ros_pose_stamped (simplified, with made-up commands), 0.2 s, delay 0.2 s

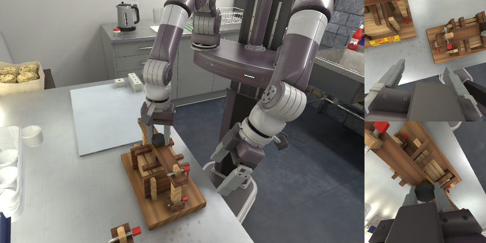R 545 -43 201, 1 0 -100, -52 86 0, 40. L 591 195 251, 25 -34 -91, -79 -61 0, 94. Base. Camera 964 335 673, -67 -46 -58, -59 81 4
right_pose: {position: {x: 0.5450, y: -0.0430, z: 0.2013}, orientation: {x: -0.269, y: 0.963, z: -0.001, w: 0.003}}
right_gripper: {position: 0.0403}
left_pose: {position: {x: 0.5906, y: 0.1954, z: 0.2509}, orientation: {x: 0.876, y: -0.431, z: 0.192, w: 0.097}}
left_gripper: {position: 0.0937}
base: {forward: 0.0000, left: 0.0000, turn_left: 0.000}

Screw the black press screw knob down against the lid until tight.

right_pose: {position: {x: 0.5452, y: -0.0436, z: 0.2013}, orientation: {x: -0.270, y: 0.963, z: -0.001, w: 0.003}}
right_gripper: {position: 0.0563}
left_pose: {position: {x: 0.5908, y: 0.1955, z: 0.2509}, orientation: {x: 0.876, y: -0.431, z: 0.192, w: 0.096}}
